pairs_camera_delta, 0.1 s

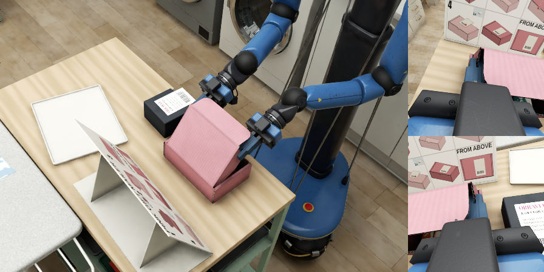R -33 -71 1459, -72 68 -14, -65 -60 46, 2. L 101 51 1366, -71 69 -14, -67 -60 44, 2. Base. Camera 2072, 7 -65 -76

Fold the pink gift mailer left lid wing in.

R: position x=+5 y=+5 z=+16 rotation rx=-5.0 ry=-4.4 rz=+4.0 grip=-2 | L: position x=+6 y=+6 z=+15 rotation rx=-4.7 ry=-4.6 rz=+3.6 grip=-2 | base forward=+0 left=+0 turn_left=+0.0
